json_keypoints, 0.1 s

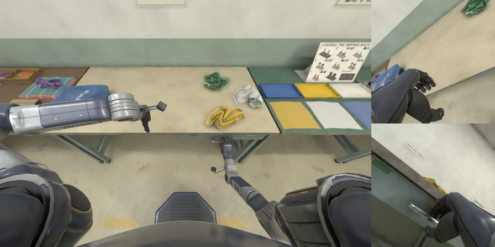R 497 -249 718, 84 0 -54, 54 0 84, 24, tips 15 26 124, 21 66 125, 4 65 125, -13 68 121, -27 70 109. L 434 175 1023, -9 -1 -100, -98 -18 9, 52, tips 15 -13 125, 21 -81 125, 4 -80 125, -13 -81 122, -28 -82 109. Base. Head 0 54. Camera 106 0 1489, 58 0 -81, 0 -100 0
{"right": {"points": [395.8, -249.7, 782.3, 485.3, -249.5, 699.4, 509.0, -249.3, 736.7], "thumb": [15.0, 26.4, 124.5], "index": [20.6, 65.6, 125.4], "middle": [3.9, 65.4, 125.4], "ring": [-12.6, 67.7, 121.3], "little": [-27.4, 70.1, 109.4]}, "left": {"points": [444.4, 175.9, 1142.2, 398.7, 167.9, 1025.7, 469.6, 181.2, 1019.5], "thumb": [15.0, -13.0, 124.6], "index": [20.8, -80.6, 125.4], "middle": [3.9, -80.1, 125.1], "ring": [-12.6, -80.5, 121.5], "little": [-27.5, -82.4, 109.2]}, "base": [0.0, 0.0, 0.000], "head": [0.000, 0.950]}

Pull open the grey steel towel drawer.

{"right": {"points": [395.8, -249.6, 782.4, 487.6, -249.4, 703.1, 506.6, -249.3, 733.0], "thumb": [15.0, 31.4, 124.5], "index": [20.6, 60.6, 125.4], "middle": [3.9, 60.4, 125.4], "ring": [-12.6, 63.7, 121.3], "little": [-27.4, 65.1, 109.4]}, "left": {"points": [444.5, 175.8, 1142.1, 399.1, 167.9, 1025.6, 469.5, 181.1, 1019.5], "thumb": [15.1, -12.6, 124.7], "index": [20.8, -80.8, 125.4], "middle": [3.9, -79.4, 125.7], "ring": [-12.5, -80.3, 121.3], "little": [-27.9, -82.3, 109.6]}, "head": [0.002, 0.950]}
